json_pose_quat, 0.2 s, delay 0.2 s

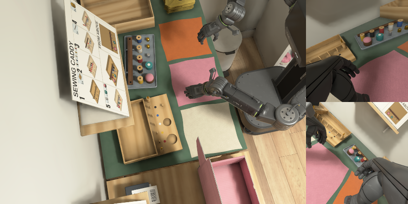R 529 -96 202, 0 0 -100, 100 0 0, 48, tips 13 9 105, 18 70 105, 3 70 105, -10 70 102, -23 72 92. L 634 87 86, -13 -37 -92, -99 5 12, 48, tips 12 -9 104, 18 -70 105, 3 -69 105, -10 -70 102, -23 -72 92. Base. Camera 893 640 1458, -3 -36 -93, -98 20 -4
{"right": {"position": [0.529, -0.096, 0.202], "rotation": [0.000, -0.707, -0.707, 0.002], "gripper": 0.048, "thumb": [0.013, 0.009, 0.105], "index": [0.018, 0.070, 0.105], "middle": [0.003, 0.070, 0.105], "ring": [-0.010, 0.070, 0.102], "little": [-0.023, 0.072, 0.092]}, "left": {"position": [0.634, 0.087, 0.086], "rotation": [0.178, 0.683, -0.702, 0.091], "gripper": 0.048, "thumb": [0.012, -0.009, 0.104], "index": [0.018, -0.070, 0.105], "middle": [0.003, -0.069, 0.105], "ring": [-0.010, -0.070, 0.102], "little": [-0.023, -0.072, 0.092]}, "base": [0.000, 0.000, 0.000]}

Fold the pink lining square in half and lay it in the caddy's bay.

{"right": {"rotation": [0.000, -0.707, -0.707, 0.001], "middle": [0.003, 0.069, 0.105]}, "left": {"position": [0.665, 0.099, 0.102], "rotation": [0.022, 0.701, -0.713, 0.006], "thumb": [0.012, -0.008, 0.104]}}
